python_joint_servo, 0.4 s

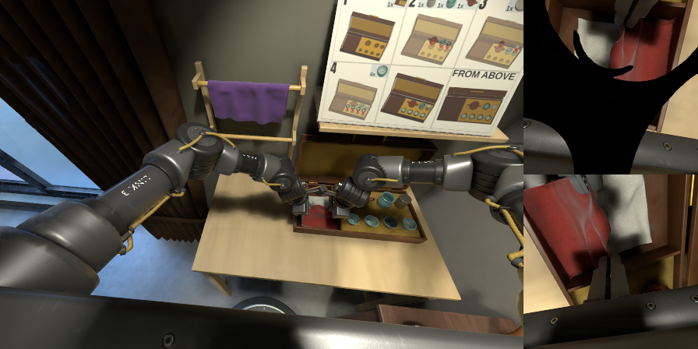R joints 77 33 -113 100 -55 -29 64, 517 -238 81, 26 0 -97, 97 -2 26, 3. L joints 76 -8 -119 71 -33 -14 73, 519 -144 81, 22 -42 -88, -97 2 -26, 3. Torso joints 890. Base. Head 5 52. Camera 126 5 759, 62 5 -78, 8 -100 0
right.servo_j([1.350, 0.572, -1.978, 1.749, -0.955, -0.511, 1.116])
right.gripper.move(0.003)
left.servo_j([1.322, -0.147, -2.074, 1.247, -0.575, -0.247, 1.272])
left.gripper.move(0.003)
torso.move(0.890)
base.move(0.000, 0.000, 0.000)
head.move(0.079, 0.899)

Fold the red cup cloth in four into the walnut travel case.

right.servo_j([1.327, 0.547, -1.973, 1.646, -0.899, -0.497, 1.037])
right.gripper.move(0.005)
left.servo_j([1.294, -0.164, -2.091, 1.131, -0.536, -0.201, 1.203])
left.gripper.move(0.004)
head.move(0.078, 0.898)
